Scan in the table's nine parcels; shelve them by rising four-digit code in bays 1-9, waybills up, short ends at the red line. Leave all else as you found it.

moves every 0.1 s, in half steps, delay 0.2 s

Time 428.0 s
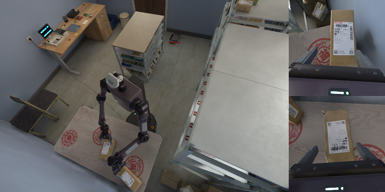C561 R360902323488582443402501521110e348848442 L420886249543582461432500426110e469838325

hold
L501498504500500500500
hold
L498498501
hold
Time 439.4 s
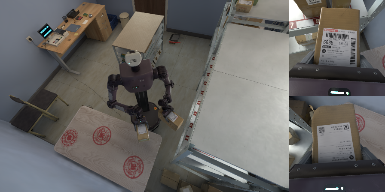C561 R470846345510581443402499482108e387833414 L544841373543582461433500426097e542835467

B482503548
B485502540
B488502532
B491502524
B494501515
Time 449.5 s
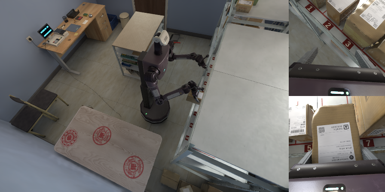C561 R625847425551582475456500410108e512833419 L657846532556582515525500403108e556835568

R578508458
R576510459
R576512459
R570512465
R560508469
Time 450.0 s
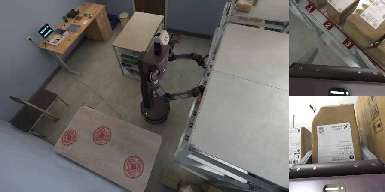C561 R648852413552582475456500410108e529825419 L657846532556581515525500403108e555835568

R548506475
R535504481
R517508490
R503510496
R495506498
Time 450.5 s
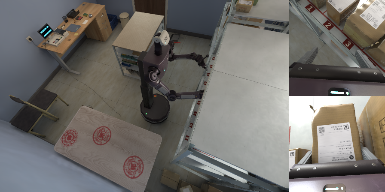C561 R663856406552582475456500410108e542815420 L657846532556581515525500403108e555835568

hold
hold
hold
R495504498500500500510
hold
R477498509
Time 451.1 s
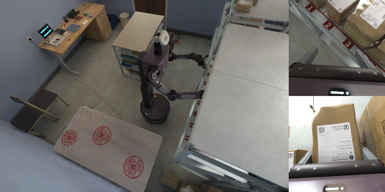C561 R663857406552582475456500410108e544814420 L657846532556581515525500403108e555835568

R443488525
R417480535e437548488
R406480540
R404488541
R404496539
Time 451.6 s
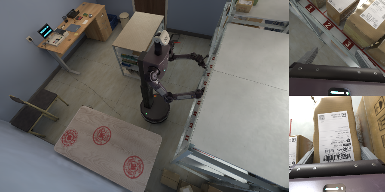C561 R651854412552581474456500410110e534822419 L657846532556582515525500403108e555835568

R404500539
R402502540
R402500540
R402500540
R400500541
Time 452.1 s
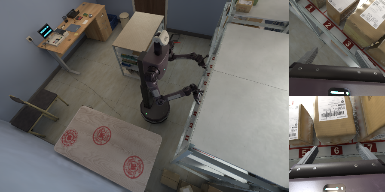C561 R624854423552581474456500410110e513832417 L657846532556582515525500403108e555834568

R399500539
R423502530
R463502515
hold
hold
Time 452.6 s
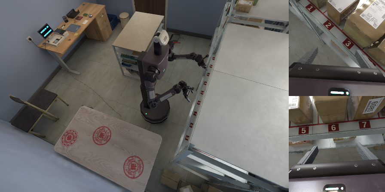C561 R601854433552581474456500410110e494831409 L656846532556581515525500403108e556834568

hold
hold
hold
R497500499
R499500498
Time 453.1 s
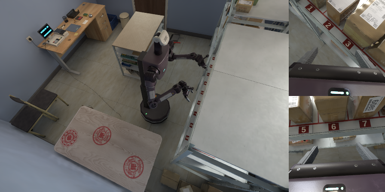C561 R601854433552582474456500410110e494831409 L657846532556581515525500403108e556834568

hold
hold
hold
hold
hold
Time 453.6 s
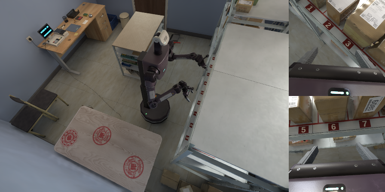C561 R601854433552582474456500410110e494831409 L657846532556581515525500403108e556834568

hold
hold
hold
hold
hold
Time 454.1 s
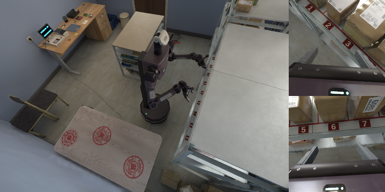C561 R601854433552582474456500410110e494831409 L657846532556581515525500403108e556834568

done
